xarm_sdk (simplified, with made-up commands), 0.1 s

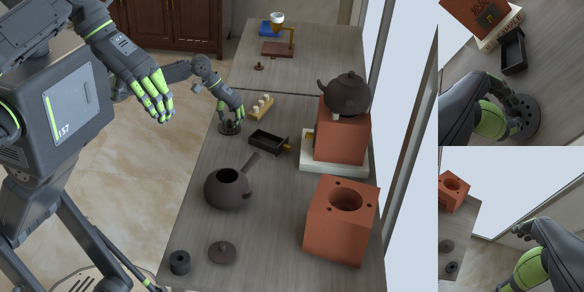R 352 -78 504, 0 0 -100, 100 0 0, 96, tips 15 -12 123, 21 106 124, 4 106 125, -13 107 122, -28 104 102. L 241 546 31, 0 0 -100, -99 -15 0, 19, tips 15 -30 124, 24 -64 125, 6 -63 125, -10 -40 66, -22 -39 60. Base. Camera 810 -683 984, -35 71 -62, 90 44 0
right.set_servo_cartesian([351.6, -78.2, 503.9, -179.9, 0.1, 90.0])
right.set_gripper_position(850)
right.move_thumb(15.0, -12.0, 123.1)
right.move_index(21.1, 105.6, 124.2)
right.move_middle(3.9, 106.3, 125.3)
right.move_ring(-12.5, 106.7, 121.6)
right.move_little(-28.1, 104.4, 102.2)
left.set_servo_cartesian([241.0, 545.9, 31.0, 179.8, -0.2, -81.5])
left.set_gripper_position(166)
left.move_thumb(15.2, -29.9, 124.2)
left.move_index(23.6, -63.9, 125.3)
left.move_middle(6.4, -63.5, 125.2)
left.move_ring(-10.1, -40.3, 66.2)
left.move_little(-21.5, -39.1, 60.1)
base.move(0.0, 0.0, 0.0)

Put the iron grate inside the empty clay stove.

right.set_servo_cartesian([351.6, -78.4, 503.9, -179.8, 0.1, 90.0])
left.set_servo_cartesian([241.0, 545.7, 31.2, 179.8, -0.2, -81.5])
left.set_gripper_position(99)
left.move_thumb(15.2, -33.9, 124.2)
left.move_index(23.6, -58.9, 125.3)
left.move_middle(6.4, -58.4, 125.2)
left.move_ring(-10.1, -40.2, 66.3)
left.move_little(-21.1, -38.4, 59.7)
base.move(0.0, 0.1, 0.0)
